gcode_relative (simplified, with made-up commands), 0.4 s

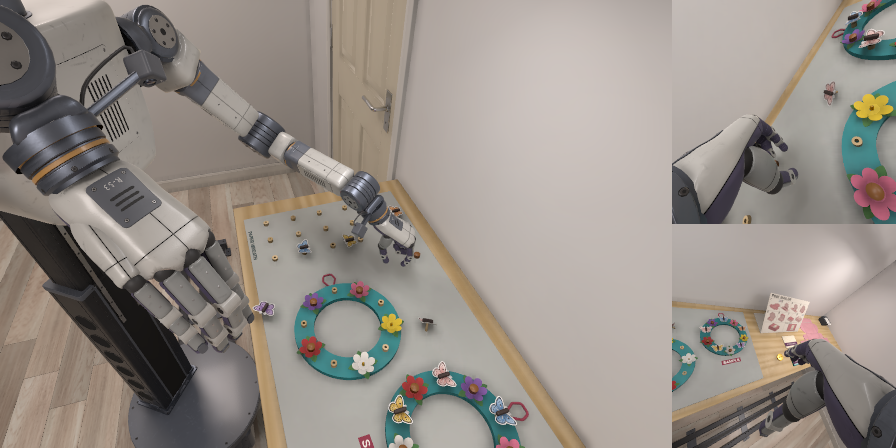R 450 -221 506, 0 0 -100, 98 -21 0, 96, tips 15 -12 123, 21 106 124, 4 106 125, -13 107 122, -28 104 102. L 599 270 75, 0 0 -100, -100 -7 0, 17, tips 15 -24 125, 15 -69 126, 7 -44 74, -10 -40 66, -22 -39 60. Base. Camera 649 -390 800, -22 70 -68, 95 30 0

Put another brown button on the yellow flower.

T2 G91 G1 X22.1 Y52.9 Z-13.7 A0.0 B0.0 C0.0 S17.4
